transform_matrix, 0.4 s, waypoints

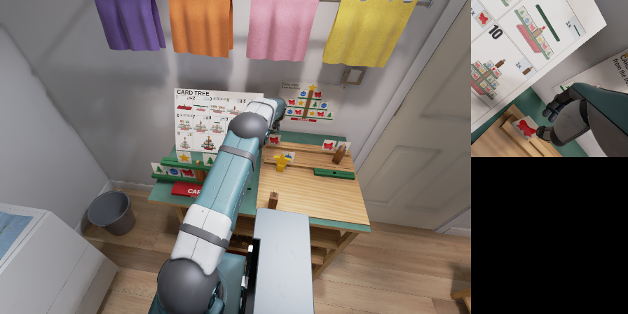R -94 -750 959, -17 0 -98, 2 -100 0, 20, tips 16 29 124, 21 64 126, 4 64 125. Base. Head -80 47. Camera -46 94 1650, 12 -67 -73, -98 -17 0
matrix: 0.984 0.019 -0.174 -0.094 0.019 -1.000 -0.002 -0.750 -0.174 -0.001 -0.985 0.959; gripper: 0.020; thumb: 0.016 0.029 0.124; index: 0.021 0.064 0.126; middle: 0.004 0.064 0.125
base: 0.000 0.000 0.000
head: -1.396 0.821

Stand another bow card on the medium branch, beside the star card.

matrix: 0.984 0.017 -0.175 -0.097 0.015 -1.000 -0.009 -0.748 -0.175 0.006 -0.984 0.917; thumb: 0.015 0.030 0.124
